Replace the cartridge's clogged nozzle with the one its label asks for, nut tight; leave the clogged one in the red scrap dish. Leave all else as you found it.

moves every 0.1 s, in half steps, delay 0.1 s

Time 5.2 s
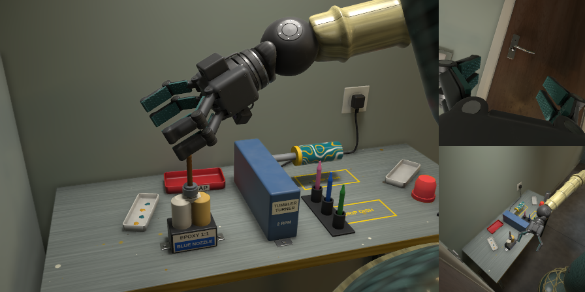C525 R479558397416543466538501407112e646514418

hold
R498500499
R498498499499502502500
R493494505496512507500
R488488514492524514500
R485480522484536521500
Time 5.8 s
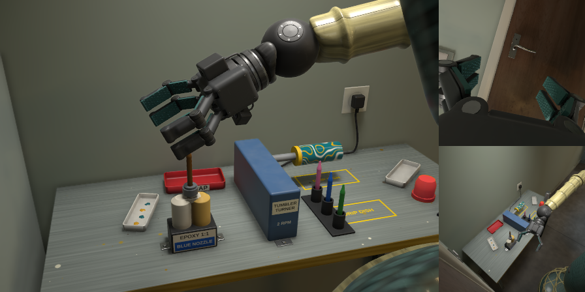C525 R478558397414540469534501406112e646514418

R485476531474548526500
R490480538465556526500
R499486543457560524500
R508496543451560518500e495486488
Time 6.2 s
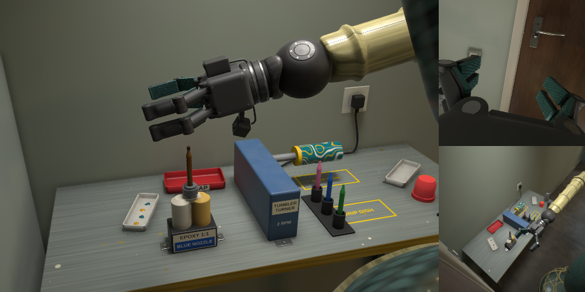C525 R476553404403522494503486401112e648514418

R517510544448558514500e489474482
R526524543447558509500e485472482
R533534539445558503500e485480489
R539546536446556497500e484492500
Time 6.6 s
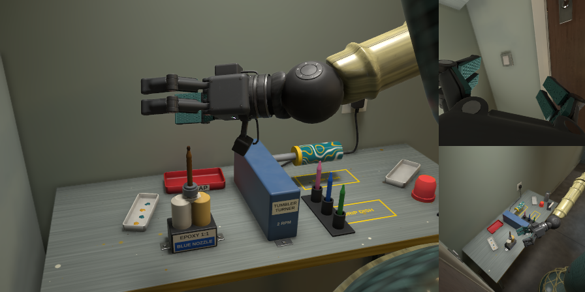C525 R479555413406516529467449421112e647511415

R545556530447554493500e483490497
R548562520449552489500e479474484
R549560511452550487500e477470480
R545554505460544486500e481492501
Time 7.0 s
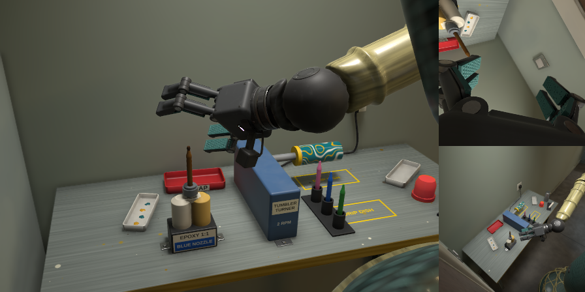C525 R489566420423536553441427464112e644508414

R541548500464536486500e484500507
R531536499474526490500e488494500
R516520495486516492500e489492496
R505510496494508494500e492492498
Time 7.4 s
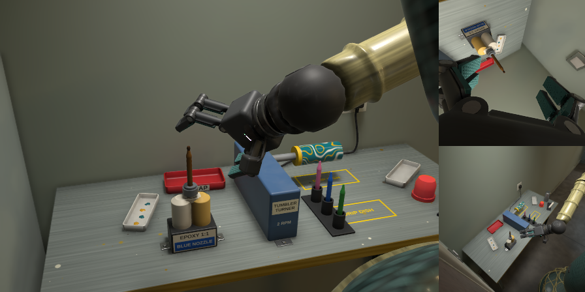C525 R497576421441555559431428498112e642507414

R502504501
R502500501498500499500
hold
hold
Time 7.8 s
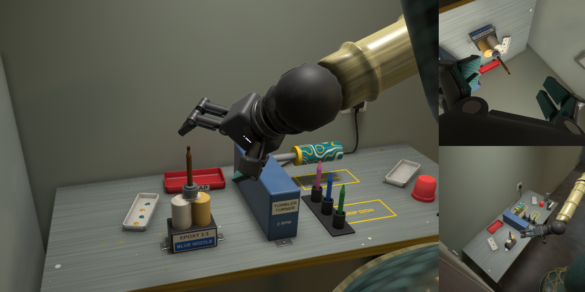C525 R499578421446560559429430505112e641506414

hold
R498502503496502500460
R500502512488504500460
R501506531471510502460
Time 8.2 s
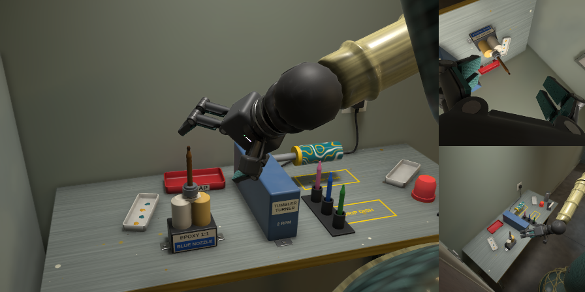C525 R499578421446560559429430505112e641507414

R502508549452516503471
R502512565437520501500
R502512573428522501500
R502512574426524502500e510574556
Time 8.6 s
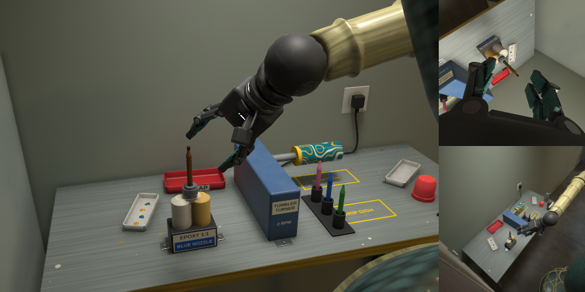C525 R499580431451576542431437536070e644514419

R502512574425524503500
R501516572425524503500
R497520567427524502500
R487530552437520501500
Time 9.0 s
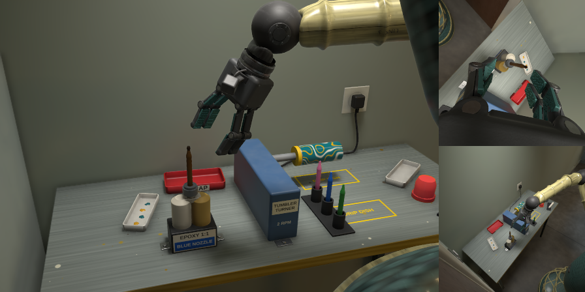C525 R500582447454589503442468575070e645529431

R478542536452516500500
R468554512469510501500
R465558492486504501500
R466552483
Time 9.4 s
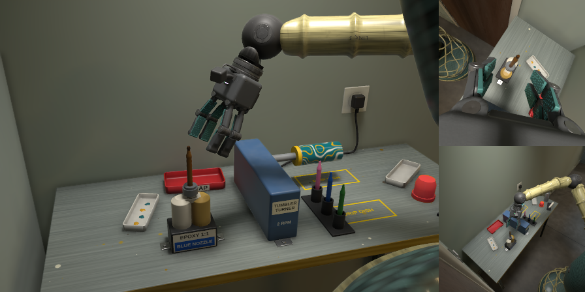C525 R495591455452584475452499588070e639541440

R470544483
R481528489
R491514495
R498504496
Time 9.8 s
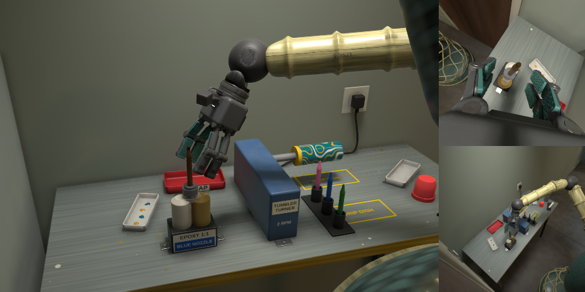C525 R489600452452584474452500588070e634543442

hold
hold
hold
R498504499500500500478
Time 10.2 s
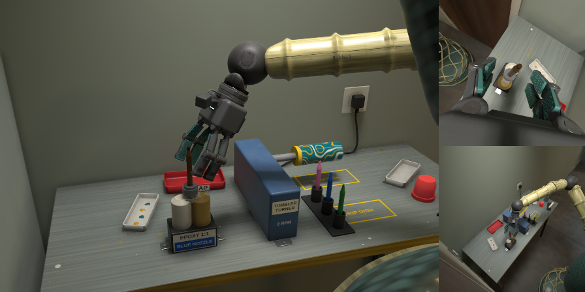C525 R489601452452584474452500588070e633543442

R495508497501500498500
R488516493e487504506
R483524490502498497500e481506510
R484530488502498497500
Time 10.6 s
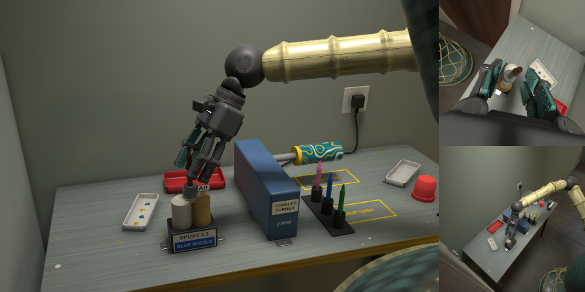C525 R487604451453584474452500588048e632543443

R483528490502498497500
R486522492
R490516494
R494512494
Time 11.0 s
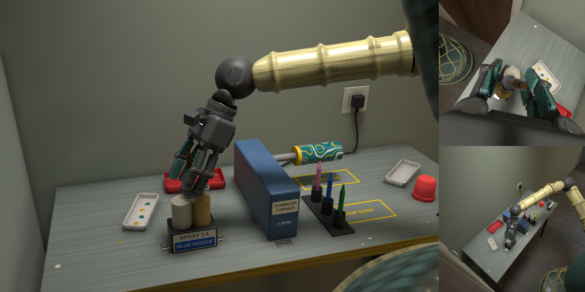C525 R484609449455586475451500587048e627544444

hold
R498502499
hold
hold
hold
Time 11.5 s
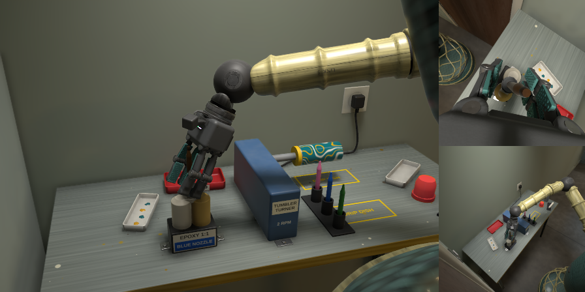C525 R483610448455586475451500587048e626544445

R500498500500500500460
R500500500500500500460
R500500500500500500460
R498500499500500500469
hold
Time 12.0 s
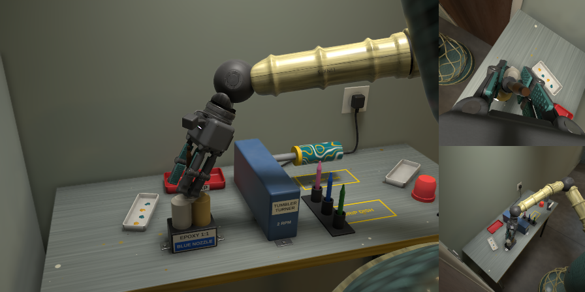C525 R483610449455586475451500587031e627544445

hold
R501500498500494500500
R501500498500482500500
R502500497500470500500
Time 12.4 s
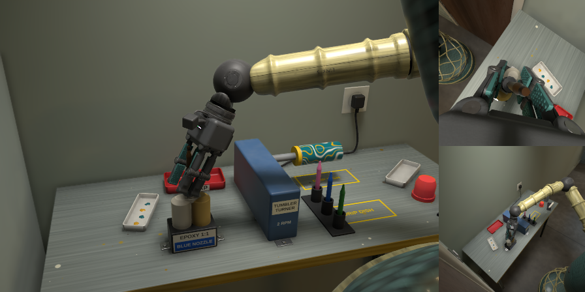C525 R483610448456586473448500585031e626544445

R500500496500456500500
R502500497500442500500
R503500495500430500500
R503500495500416500500
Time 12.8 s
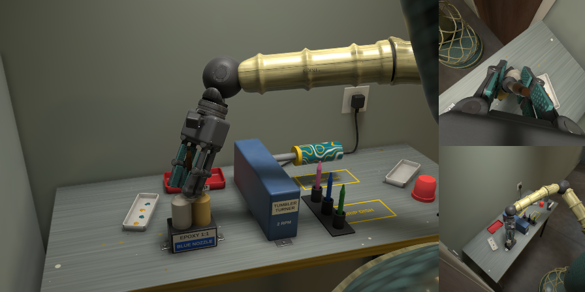C525 R484610448468586459421500561031e621551449

R505500496500402500500e409536522
R504500498500394500500
R505500498500390500500
R504500500500390500500
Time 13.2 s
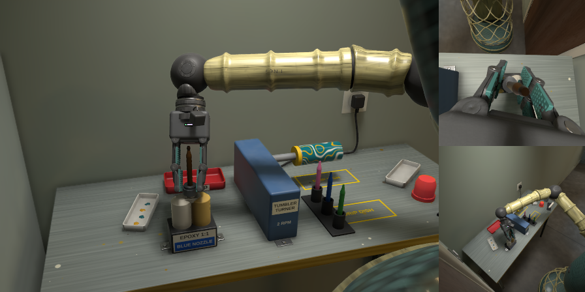C525 R486610447504586449400500493031e604557453

R503500502500390500500e409512499
R502500504500392500500
R502500504500394500500
R500500504500396500500e449472485
